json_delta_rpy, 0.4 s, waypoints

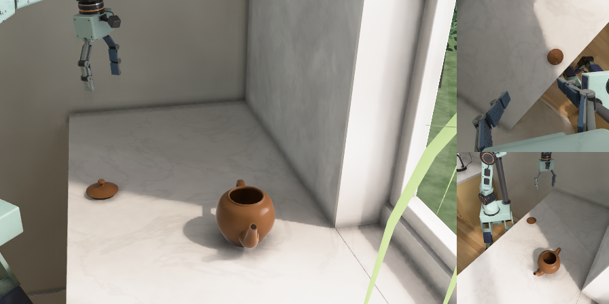R 143 460 276, 6 4 -100, 16 -99 -3, 115. Camera 1169 -593 809, -45 76 -46, 85 52 2

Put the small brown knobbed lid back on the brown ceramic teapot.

{"arm": {"position": {"x": 6.8, "y": -24.5, "z": -19.9}, "rotation": {"roll": 1.2, "pitch": -2.6, "yaw": 6.4}, "grip": 0.79}}
